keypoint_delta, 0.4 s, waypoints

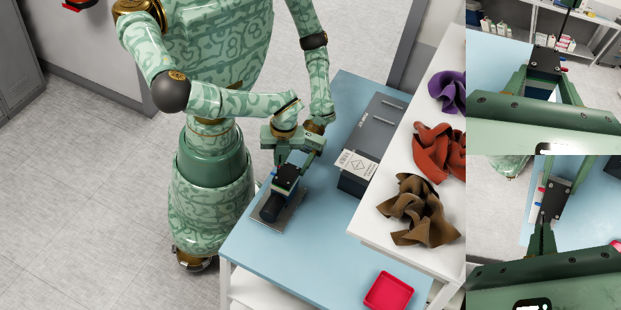R 137 1094 879, 0 100 0, 100 0 0, 3. L 188 1194 935, -48 26 -84, -87 0 50, 56. Base. Camera 1296, 1 77 63, 100 -1 0

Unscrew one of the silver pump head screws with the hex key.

R499520500505501501496501503 L500500501509499494491499504 B500500500
